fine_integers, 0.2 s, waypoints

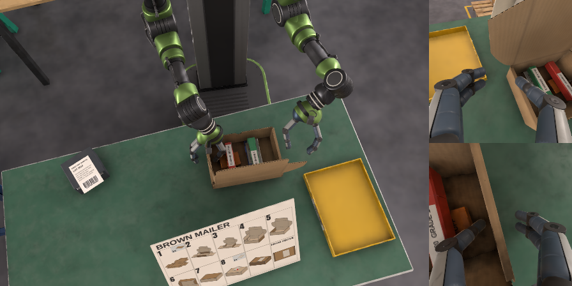R 530 -125 830, 37 -22 -90, -12 -98 18, 50, tips 0 -34 146, 12 33 147, -12 33 147. L 573 185 945, 71 -27 -65, -34 -94 1, 50, tips 0 34 145, 12 -33 146, -12 -33 147. Base. Camera 1022 -95 2210, -37 1 -93, 12 99 -4
52973,-12453,83011,28773,-1215,5722,5007,0,-3445,14566,1151,3280,14672,-1152,3264,14675,57261,18534,94462,26850,-4649,12235,5027,0,3428,14541,1152,-3296,14642,-1152,-3321,14657,0,0,0

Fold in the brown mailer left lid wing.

53145,-12393,82545,28666,-1170,5649,5003,0,-3461,14488,1152,3227,14691,-1151,3245,14690,59592,18877,94610,26378,-5383,12622,5071,0,3454,14530,1152,-3342,14633,-1151,-3356,14648,0,-5,-5
